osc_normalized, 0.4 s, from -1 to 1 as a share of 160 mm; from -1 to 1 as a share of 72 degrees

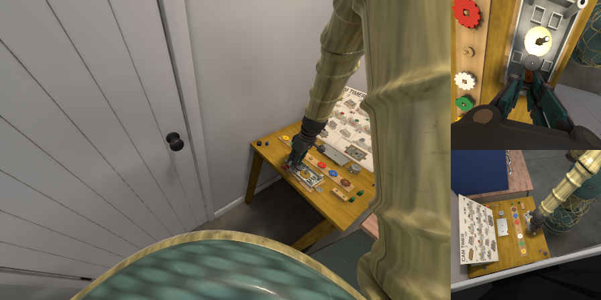R 665 -241 846, -1 0 -100, -66 75 0, 16. Camera 129 14 1414, 69 12 -72, 17 -98 0

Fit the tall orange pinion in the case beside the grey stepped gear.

[0.000, 0.000, 0.000, -0.006, -0.003, 0.000, 0.45]
